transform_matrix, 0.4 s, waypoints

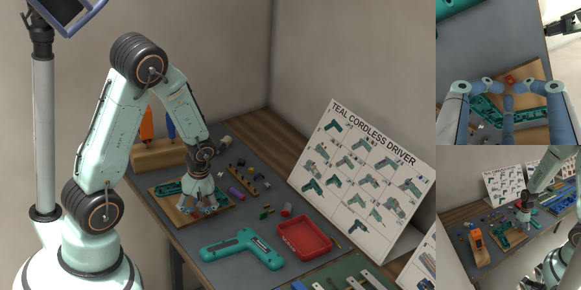R 286 62 40, 0 12 -99, -57 82 10, 16, tips 0 -17 132, 14 8 131, -13 7 131. Base. Camera -339 -1124 1263, 41 69 -59, 86 -51 0
matrix: -0.822 -0.570 -0.003 0.286 -0.566 0.816 0.115 0.062 -0.064 0.096 -0.993 0.040; gripper: 0.016; thumb: 0.000 -0.017 0.132; index: 0.014 0.008 0.131; middle: -0.013 0.007 0.131
base: 0.000 0.000 0.000

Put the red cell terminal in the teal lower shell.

matrix: -0.989 -0.145 -0.013 0.290 -0.144 0.970 0.196 0.052 -0.015 0.196 -0.981 0.046; gripper: 0.021; thumb: 0.000 -0.019 0.132; index: 0.016 0.009 0.132; middle: -0.016 0.009 0.133
